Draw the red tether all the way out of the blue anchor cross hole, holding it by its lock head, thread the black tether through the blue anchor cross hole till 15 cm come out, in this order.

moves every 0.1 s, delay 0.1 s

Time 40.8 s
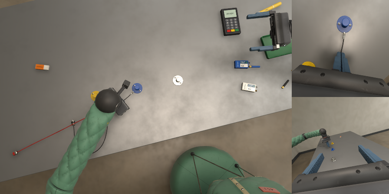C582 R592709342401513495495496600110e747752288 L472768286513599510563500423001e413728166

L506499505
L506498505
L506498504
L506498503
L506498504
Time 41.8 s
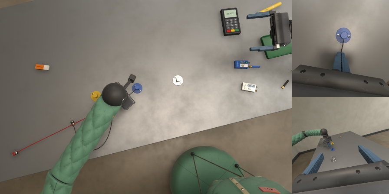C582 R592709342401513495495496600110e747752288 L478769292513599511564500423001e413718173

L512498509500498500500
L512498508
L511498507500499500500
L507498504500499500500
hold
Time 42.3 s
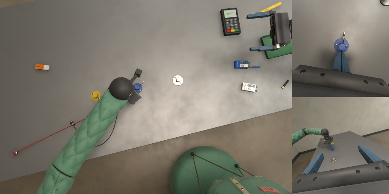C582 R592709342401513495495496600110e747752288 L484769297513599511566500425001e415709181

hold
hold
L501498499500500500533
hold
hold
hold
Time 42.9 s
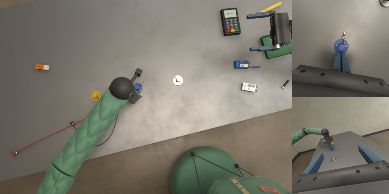C582 R592709342401513495495496600110e747752288 L485769297513599511566500425012e415708181

hold
hold
hold
hold
L502491501504500496500
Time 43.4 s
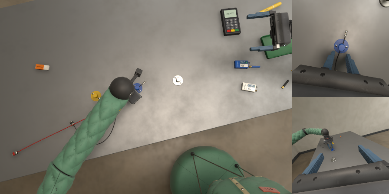C582 R592709342401513495495496600110e747752288 L485769297513599511566500425034e415708181

L504485503507500492500
L507484504510500490500
L511487507511500488500
L514492510511500487500
L516495512511500487500
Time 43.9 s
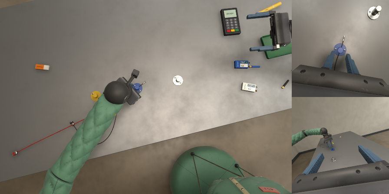C582 R592709342401513495495496600110e747752288 L487763300527593524566500425034e414716175

L517497512511501487500
L516498512511501488500
L515499511511500488500
L514501510511500487500
L511506507511500487500
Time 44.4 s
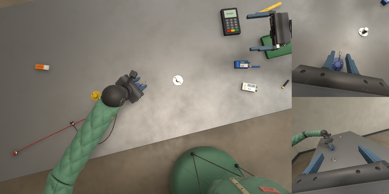C582 R592709342401513495495496600110e747752288 L495763306546580540565500424034e413722171

L507510503511500488500
L504510501509500490500
L502508500506500493500
L501504499
L501501498501500499500
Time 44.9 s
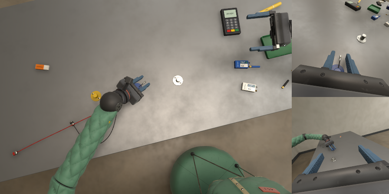C582 R592709342401514495495496600110e747752288 L498768310561559553565500424034e413730165

hold
L501498499
L501498499500500500466
hold
hold
hold
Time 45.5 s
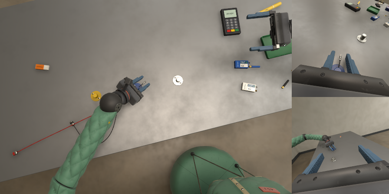C582 R592709342401513495495496600110e747752288 L498768310562558553565500424028e413730165

hold
hold
hold
hold
L507497506500499500500
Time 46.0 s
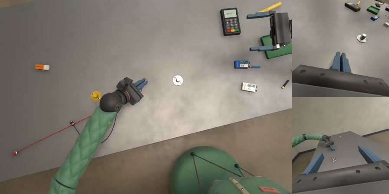C582 R592709342401513495495496600110e747752288 L498768310562558553565500424005e413730165

L514497515500498500500
L521497523500496501500
L525497528500495500500e505458548
L526497528501495500500e507460547
L525499526501496500500
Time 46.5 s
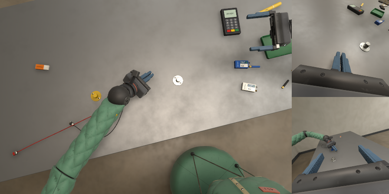C582 R592709342401513495494496600110e747752288 L506768319559558556569500428005e414716179

L522500523
L520502520500499500500
L518503516
L514503512
L507501506
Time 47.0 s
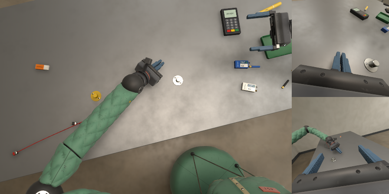C582 R592709342401513495495496600110e747752288 L517769331557558558572500430005e419699200

hold
L501498498
hold
hold
hold
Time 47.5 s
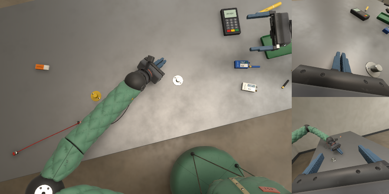C582 R592709342401513495495496600110e747752288 L519770334557558559572500431005e421697203

L501498499500500500525
hold
hold
hold
hold
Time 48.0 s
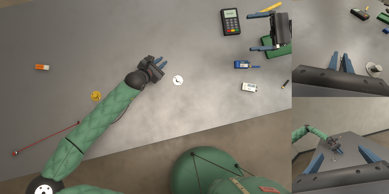C582 R592709342401513495495496600110e747752288 L519770334557558559572500430028e421697203

hold
hold
hold
L500489498500498501540
L498479497500495501540e503486499
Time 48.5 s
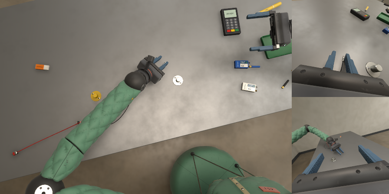C582 R592709342401513495495496600110e747752288 L519770334557558559572500430030e421697203

L498469494501494500540e503482493
L498463491501492500540e504478489
L501462484500491500540e503480485
L504462477499490500540e499489481
L507463471500490500500e496500478
